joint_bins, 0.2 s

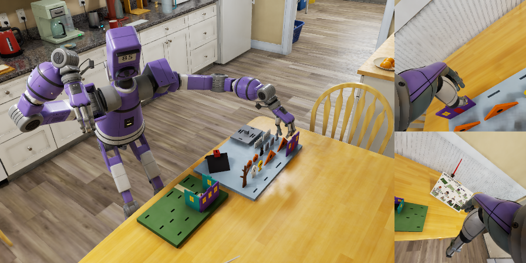R joints 152 60 -65 106 -89 115 -128, 419 -275 497, 0 0 -100, 99 -15 0, 96, tips 15 -12 123, 21 106 124, 4 106 125, -13 107 122. L joints 74 72 -34 70 68 -56 10, 568 578 155, 8 2 -100, -95 -30 -8, 22, tips 15 -28 124, 24 -65 125, 6 -65 125, -10 -40 66. Torso joints 402. Base. Camera 1500 -505 1111, -71 44 -55, 56 83 -5

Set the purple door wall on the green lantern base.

128 128 128 128 128 128 128 255 128 128 128 128 128 128 128 128 128 128 128 128 141 115 133 81 140 130 82 60 128 128 128 128 128 128 128 128 128 128 128 128 128 128 128 128
